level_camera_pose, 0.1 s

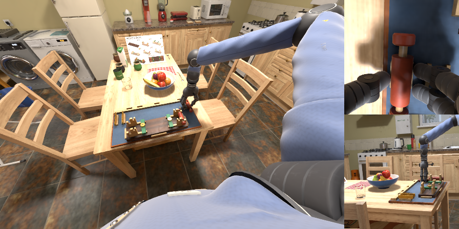R 127 629 638, 0 100 0, -97 0 -26, 29, tips 0 -26 176, 15 25 178, -15 25 178. Base. Camera 671, 0 76 65, 100 0 0
R532657410500600500403500474029t500500500i500500500m500500500 B500500500

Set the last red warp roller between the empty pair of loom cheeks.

R532657410500600500403500474021t500504500i500494500m500495500
